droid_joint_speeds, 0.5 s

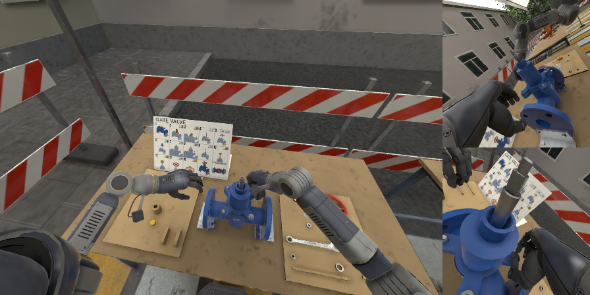R joints 43 41 -80 100 37 -67 19, 480 -50 897, -7 10 -99, 87 49 -1, 6, tips 18 31 106, 18 61 108, 7 44 67, -10 42 60, -22 41 54. L joints 97 38 -95 106 93 -64 -63, 411 167 943, 22 -40 -89, -44 78 -45, 40, tips 15 -19 124, 21 -74 125, 4 -74 125, -12 -75 122, -28 -77 109. Torso joints 625. Base. Camera 113 14 1490, 70 12 -70, 17 -99 0

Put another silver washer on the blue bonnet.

[-0.03, 0.04, 0.05, 0.04, 0.03, -0.06, 0.03, 0.85, 0.000, -0.007, 0.001, -0.002, 0.011, 0.000, 0.000, -0.001, 0.014, 0.000, 0.000, 0.006, 0.000, 0.000, 0.006, 0.00, 0.00, 0.00, 0.00, 0.00, 0.00, 0.00, 0.58, 0.000, 0.000, 0.000, 0.000, 0.000, 0.000, 0.000, 0.000, 0.000, 0.000, 0.000, 0.000, 0.000, 0.000, 0.000, 0.000, 0.000, 0.000, 0.000]
